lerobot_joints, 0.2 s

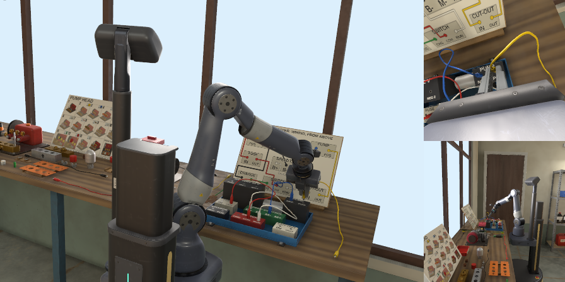R joints 46 19 96 36 45 -67, 455 -278 120, 57 0 -82, 0 -100 0, 11. Torso joints 364. Base. Camera -979 -548 674, 88 40 -26, 43 -90 7
{"j1.pos": 46.1, "j2.pos": 19.4, "j3.pos": 95.5, "j4.pos": 35.7, "j5.pos": 45.0, "j6.pos": -67.1, "grip.pos": 10, "t1.pos": 363.8, "forward.pos": 0.0, "left.pos": 0.0, "turn_left.pos": 0.0}

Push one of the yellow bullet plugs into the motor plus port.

{"j1.pos": 46.2, "j2.pos": 20.2, "j3.pos": 96.2, "j4.pos": 36.6, "j5.pos": 43.9, "j6.pos": -68.4, "grip.pos": 0, "t1.pos": 363.8, "forward.pos": 0.2, "left.pos": -0.1, "turn_left.pos": 0.0}
